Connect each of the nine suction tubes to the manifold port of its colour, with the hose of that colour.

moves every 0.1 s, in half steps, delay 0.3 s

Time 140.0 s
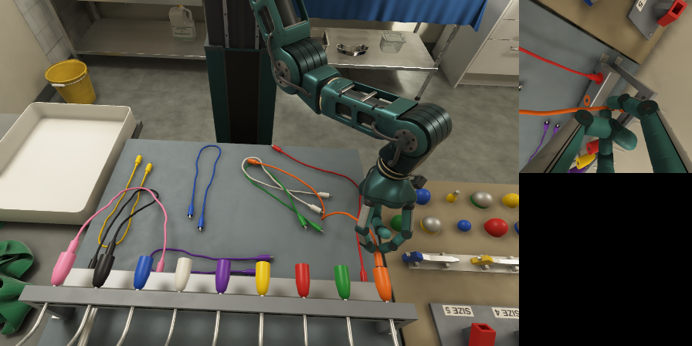C552 R559635307496581441494441420017t500530607i509505649m491505649e521585379

hold
Rt500500499
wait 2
R499498494
R499500486500498500500
R498500480
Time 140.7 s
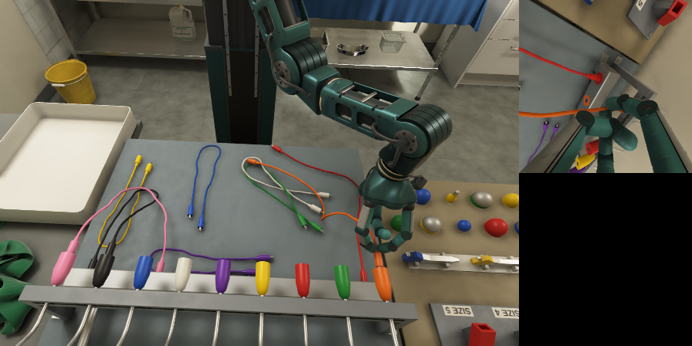C552 R559635306496581441494441420016t500530606i508505648m491505648e521585379

R497500472498496500500t500500501
R495500464
R496498458498498498500
R496498458
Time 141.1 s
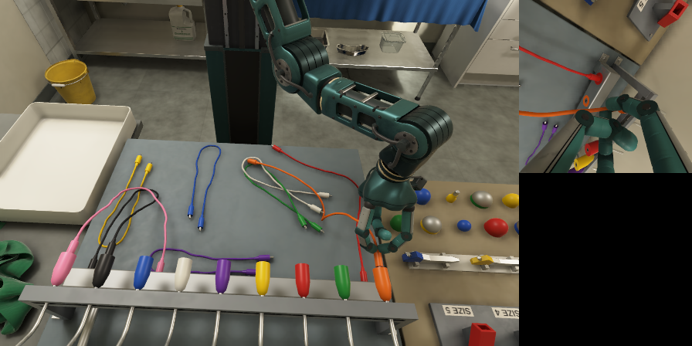C552 R559635306496581442496441419016t500530606i508505648m491505648e521584378

R499494460t500500499
R498492458
R497492462
R499494484
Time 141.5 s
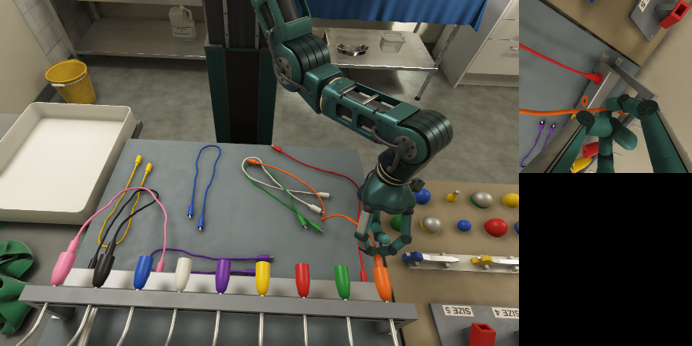C552 R558635305497582443498443418016t500530607i508505647m491505647e521583376

R499498504
R498500500
R499500492t500500501
R500498490
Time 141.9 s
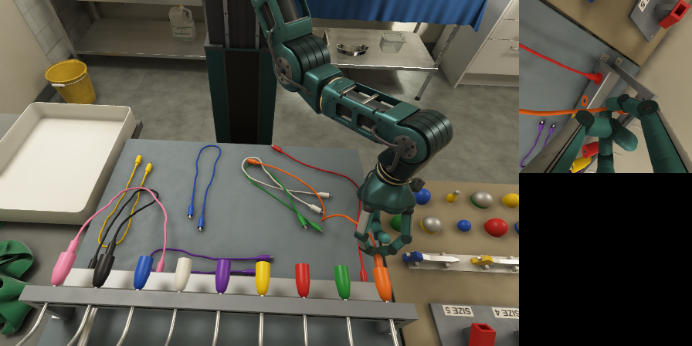C552 R558635305497581442498442419016t500530606i508505647m491505647e521584377

hold
hold
Rt500500499
Ri497498497m504498496
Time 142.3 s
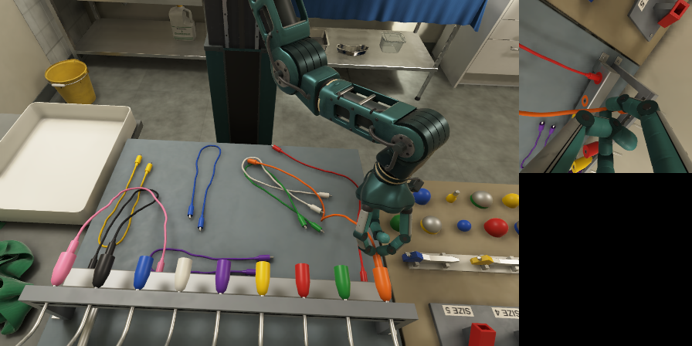C552 R558635305497581441497441419016t500530607i508505647m491505647e521585378

Ri511506498m489506498
hold
Rt500500501i511506498m489506498
Ri514508501m487507500
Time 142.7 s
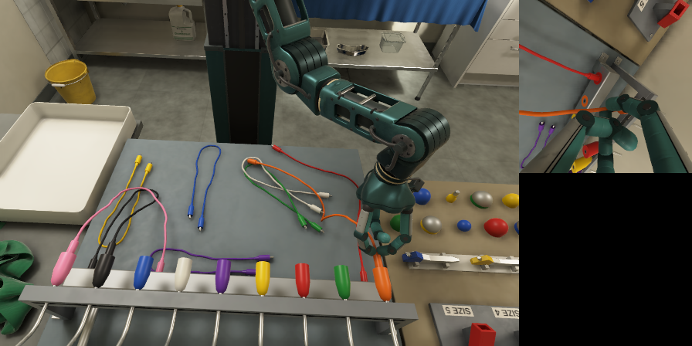C552 R558635305498581441497441419017t500530606i508505647m491505647e521585378

Ri507504505m495503505
Ri500500505m501499505
Ri495497504m505497504
Ri496498503m503498503
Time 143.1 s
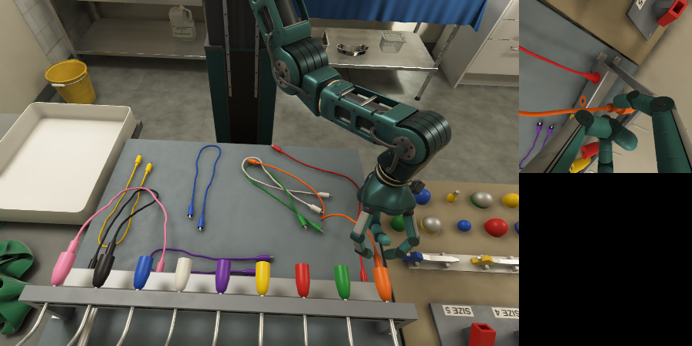C552 R558635304497581441497441419035t500530607i520512645m479512645e521584377

hold
Rm500500502
hold
hold
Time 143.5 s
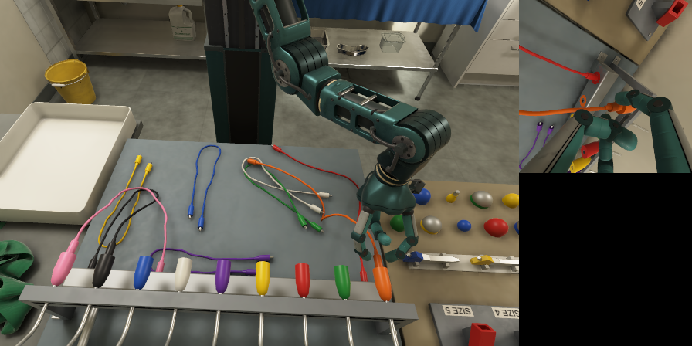C552 R558635304498581441497441419035t500530607i521512651m479512650e521584377

hold
R499500496 B498500500
R500500488 B495500500
R499498482 B492500500
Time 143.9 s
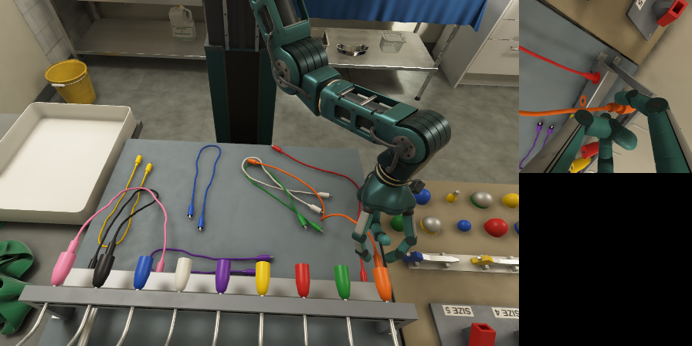C552 R558635304498581441497441419035t500530607i521512652m479512652e521584377

R498498480 B489500500
R500498478 B487500500
R498498478 B487500500
R500498476 B487500500
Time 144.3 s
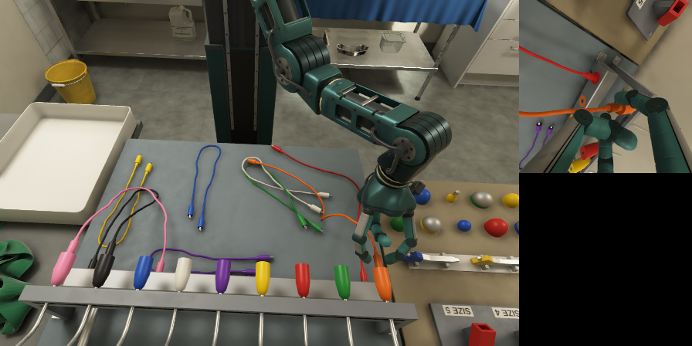C552 R558636303498581441497441419035t500530607i521512652m479512652e521583377

R500500478 B489500500
R499500482 B492500500
R498502490 B495500500
hold
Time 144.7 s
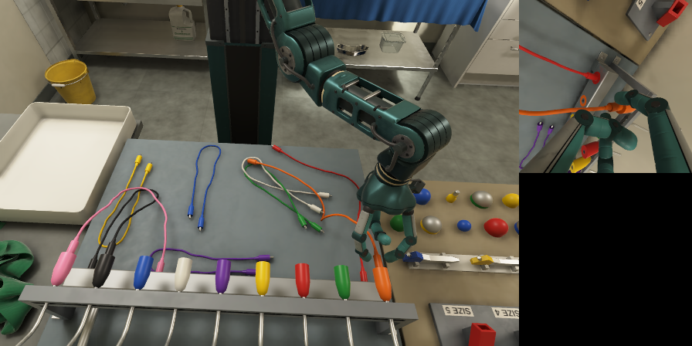C552 R558635304497581441497441419035t500530607i521512652m479512652e523579379

hold
hold
hold
hold
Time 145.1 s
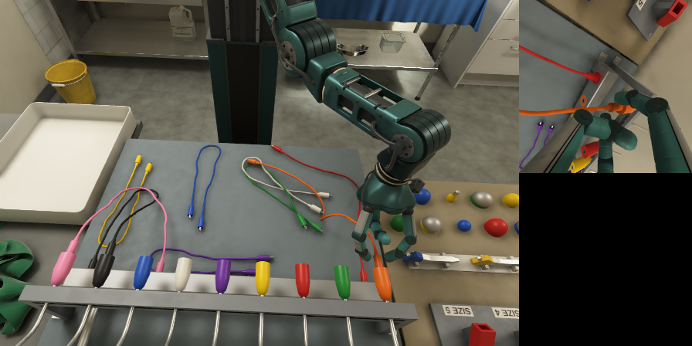C552 R558635304498581441497441419035t500530607i521512652m479512652e523577379

R488484521498500500500
R470472538494500499500
R441474543489500498500
R414484542487498498500
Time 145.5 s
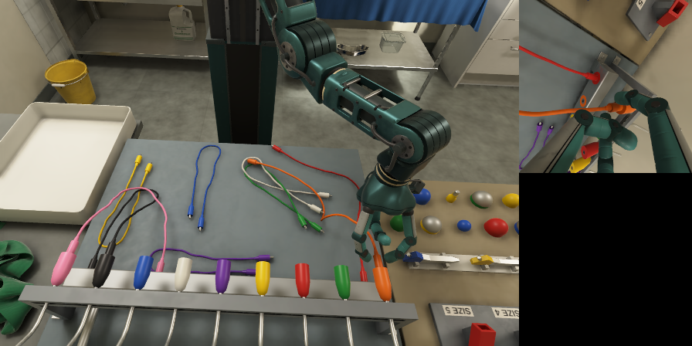C552 R558635304498581441497441420035t500530607i521512652m479512652e523577379

R401502538490498500500
R401514535490498500500
R403520534
R405522534496498501500
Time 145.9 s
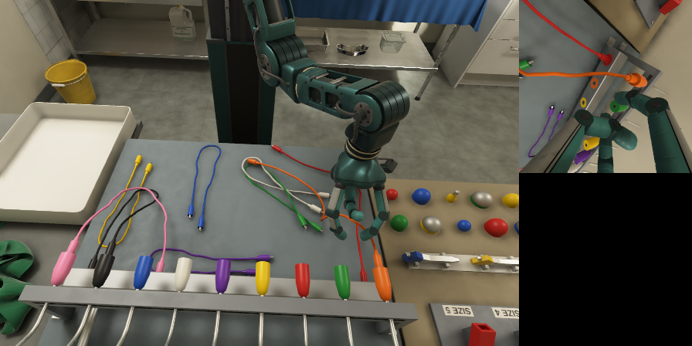C552 R544630314499576435497435424035t500530607i521512652m479512652e513590391

R405522536496498501500
R405520538
R406518540498498500500
R406516540500498502500
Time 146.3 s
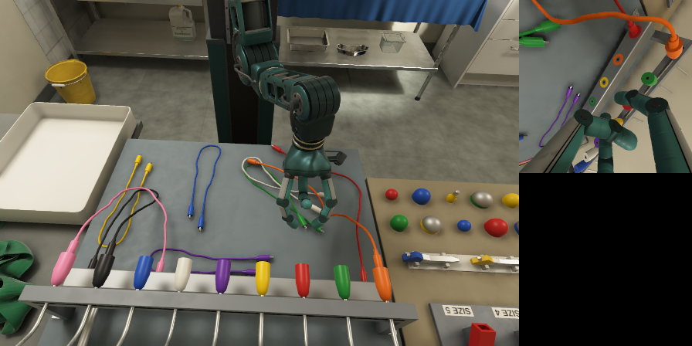C552 R522635321501573432498432427035t500530607i521512652m479512652e500600404

R408518539500498502500
R407518537500498502500
R408520539500498502500
R408522539500498502500
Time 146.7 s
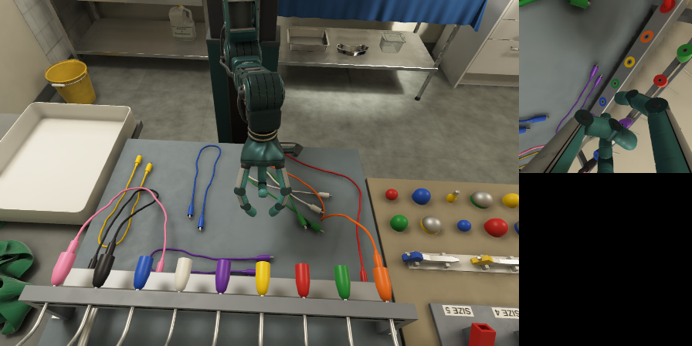C552 R501638330502572431500431428035t500530607i521512652m479512652e491604417

R408524539498498502500
R408526539498498502500
R409532537498498502500
R417540534498498502500
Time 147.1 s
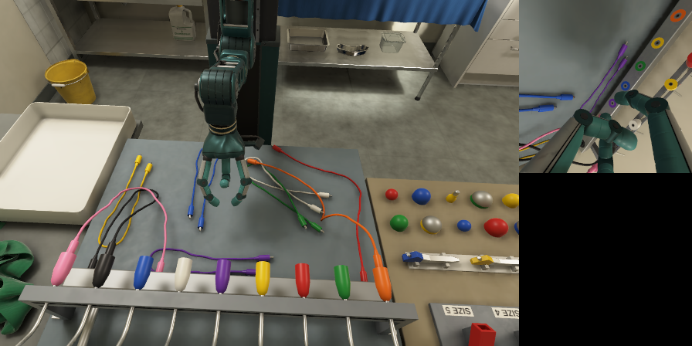C552 R481643338504572431502431428035t500530607i521512652m479512652e487605428

R438548528498498502500
R462550517
R483532507
R496510501
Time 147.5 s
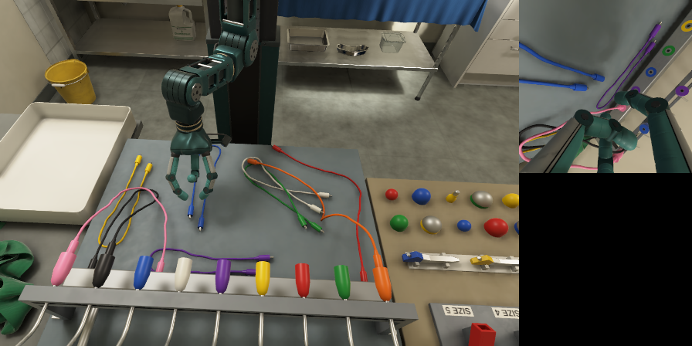C552 R462651346505571430504430429035t500530607i521512652m479512652e488606433

hold
hold
R500516502504504499500
R502534502506506501500
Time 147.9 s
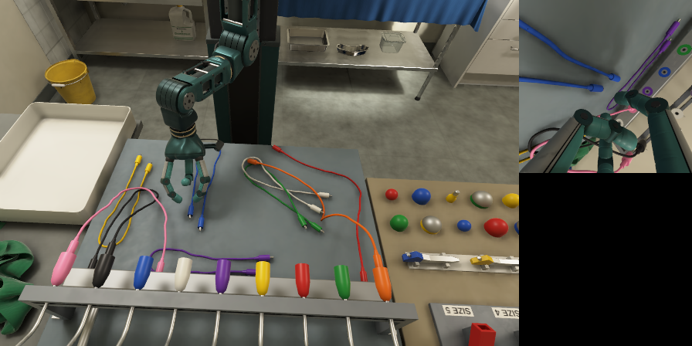C552 R459656348504571430504430429035t500530607i521512652m479512652e488606434

R502544502506506501500
R502544502
R500532500502502500500
R500518500500502500500
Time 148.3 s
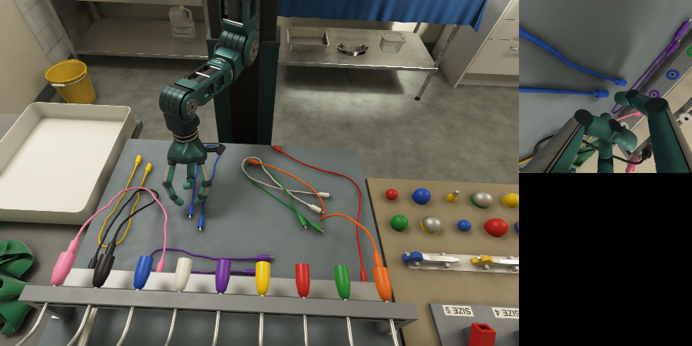C552 R459661348502573432503432427035t500530607i521512652m479512652e488606433

hold
R500502502
hold
hold
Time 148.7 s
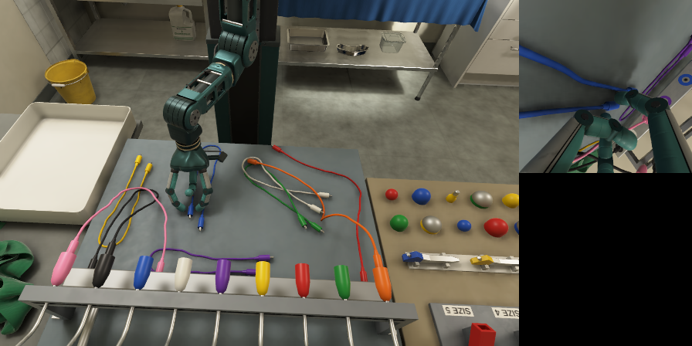C552 R459667348501574432501432426035t500530607i521512652m479512652e488606433

Ri485491497m514492498
Ri479488490m521488489
Ri479488489m521488488
Ri479488485m521488485
Ri479488485m521488485
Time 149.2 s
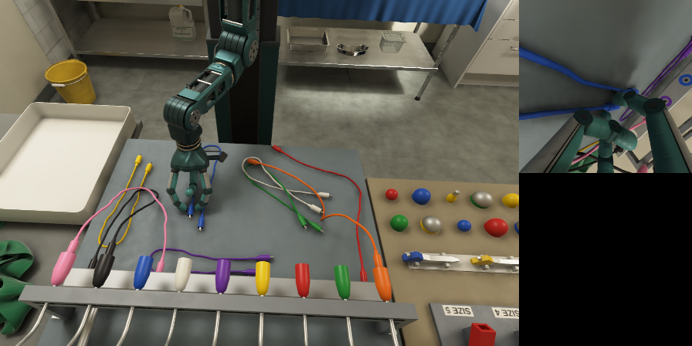C552 R459667348501574432501432426026t500530607i514508651m485509652e488606433

hold
Rm521488485
hold
Rt500500499
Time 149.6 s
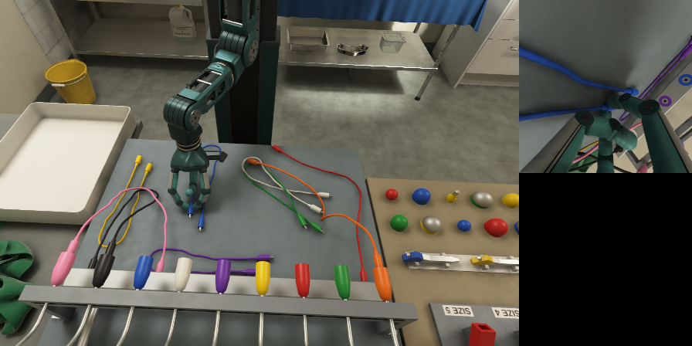C552 R459667348501574432501432426021t500530607i511506650m488507650e488606433

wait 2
R500478502498500500500
R499454504496500499500
R493426507486500499500
R488406512474502501500
R487398519465502500500
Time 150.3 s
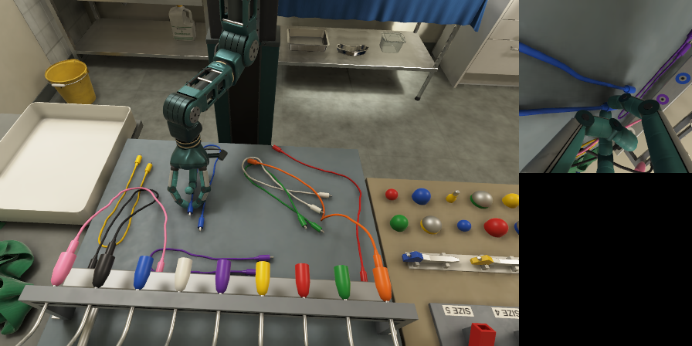C552 R459664349501573432501432427021t500530606i511506650m488507650e488606434

R486400521463500499500
R485400519461500499500
R485402519461502499500
R486404521461502499500
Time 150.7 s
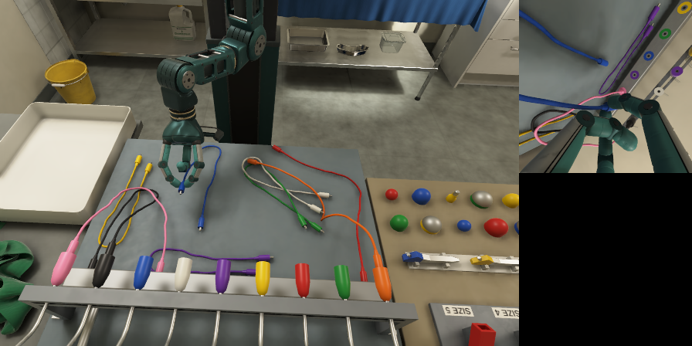C552 R457644352501558419500419442021t500530606i511506650m488507650e493605441

R483406519462502501500
R482418501465502500500
R483438477474504501500
R487486441492504499500
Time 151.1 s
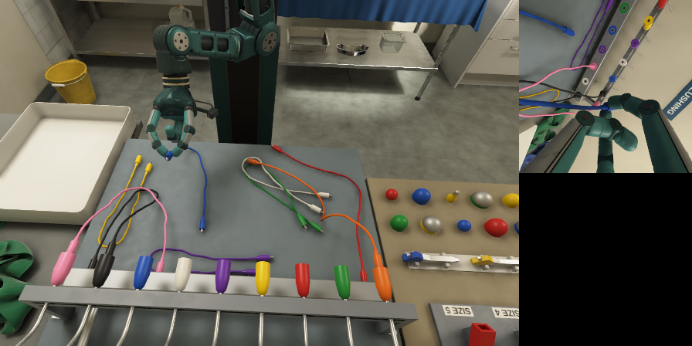C552 R453621356500533406499406467021t500530606i511506650m488507650e501604445

R497532417510502500500
R499554409522500500500
R500558411530500498500
R501556418536502499500
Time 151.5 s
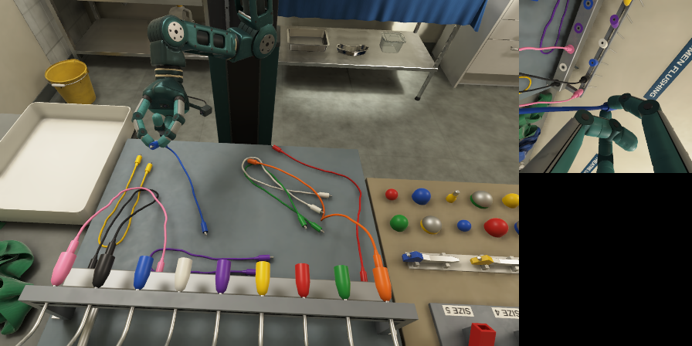C552 R450613348498521402499402479021t500530606i511506650m488507650e500604443

R503548428539502501500
R501540439538500499500
R500532445538500499500
R500528445538502499500
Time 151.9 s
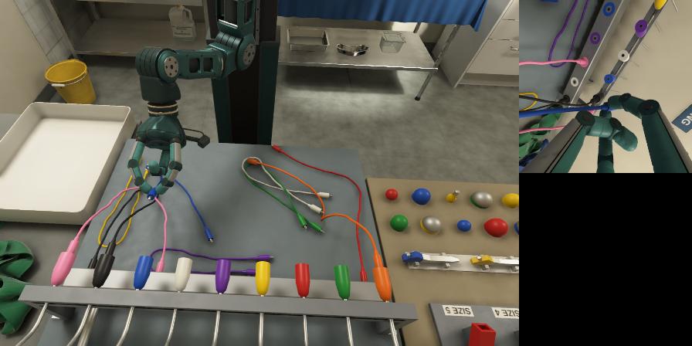C552 R451626329497543410498410457021t500530606i511506650m488507650e486606430

R500524445536502499500
R500514455524500500500
R500506469514500499500
R499502486
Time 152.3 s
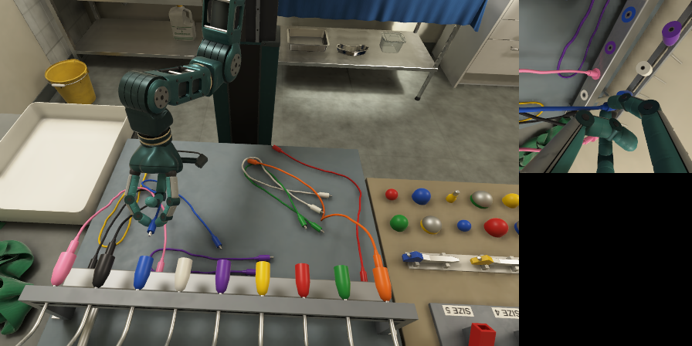C552 R451634317497567426497425433021t500530606i511506650m488507650e477601409

hold
hold
hold
hold
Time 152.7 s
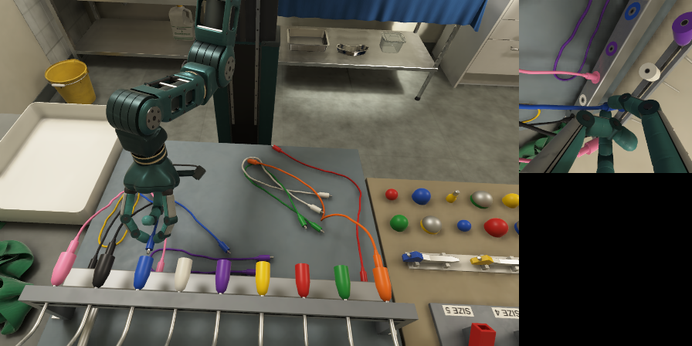C552 R451636311497574432497432426021t500530606i511506650m488507650e475597397

hold
hold
R502500498
R501500494502500500500
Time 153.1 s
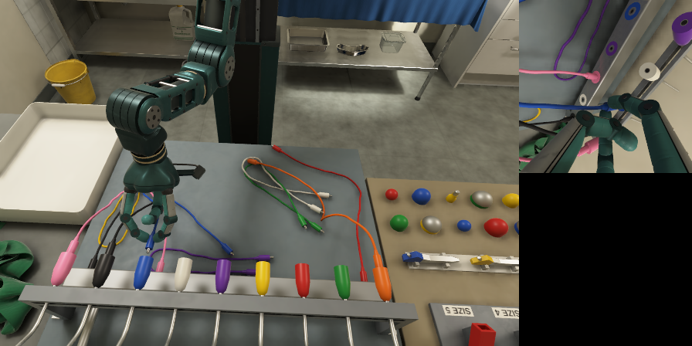C552 R450635311497573432497432427021t500530606i511506650m488507650e474597398

R500498488504498499500
R499498486
R499500486502500500500
R499498484
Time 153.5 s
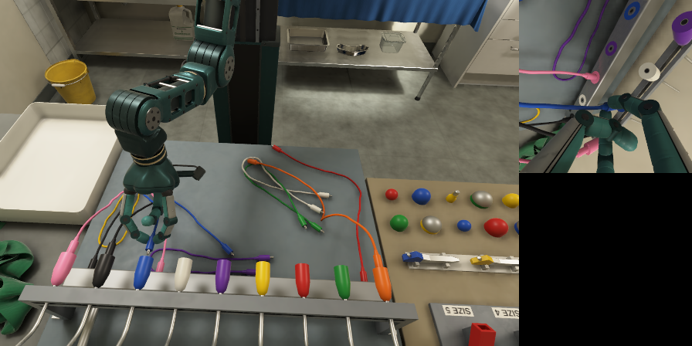C552 R451635310497574433497433426021t500530606i511506650m488507650e474596397

R501496482
R502498479
R502500475
R498500476
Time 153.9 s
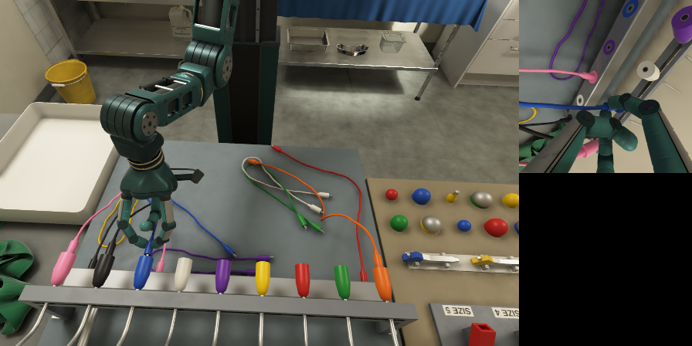C552 R450635308498575434497434425021t500530606i511506650m488507650e473594393

R496500480
R498500488t500500501
R499500494
hold
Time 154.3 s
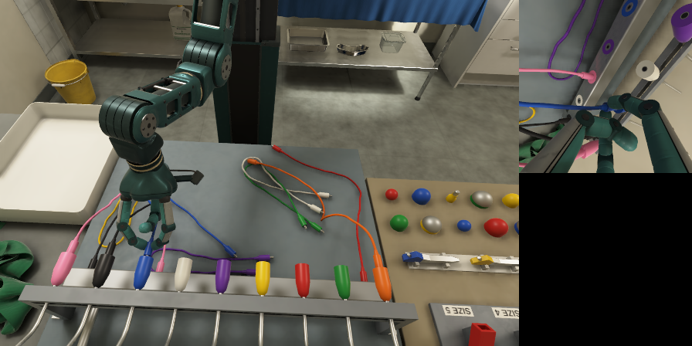C552 R450635308498576435497435424021t500530606i511506649m488507650e473594392

R501500494
R501498494
hold
hold
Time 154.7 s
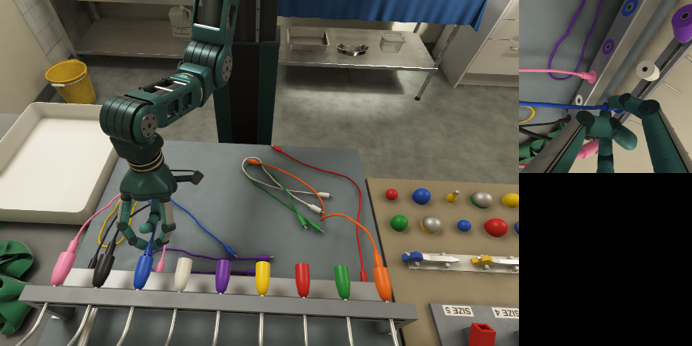C552 R450635308498575434497434425021t500530607i511506649m488507650e473594393

Ri496498496m504498496
Ri511506498m489506498
hold
Ri511506498m489507498
Ri507504503m494503503
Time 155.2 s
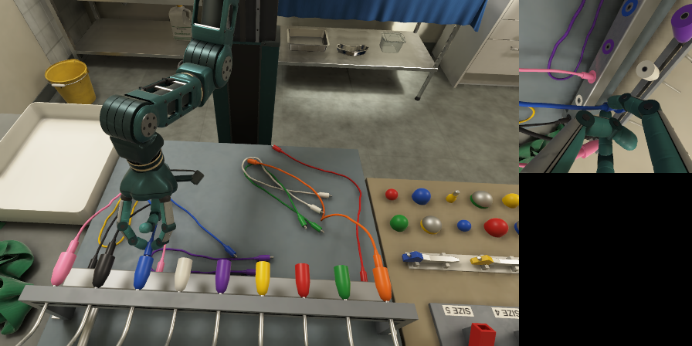C552 R450635308498575434497434425021t500530607i511506649m488507649e473594393

Ri502501504m500500504
Ri499499505m503498505
hold
hold
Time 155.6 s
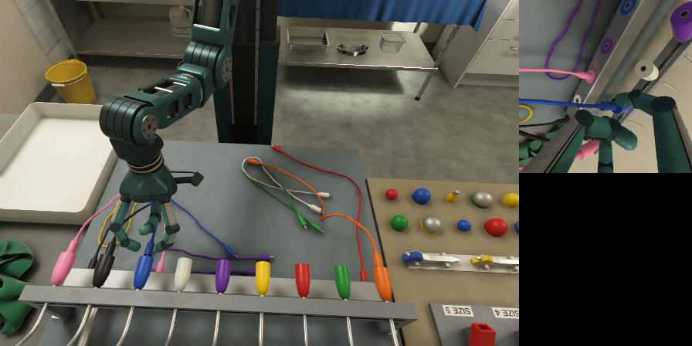C552 R450635307498575434497434425038t500530607i522513647m477513647e473594393

hold
R499506516500498500500
R498512531
R498510523
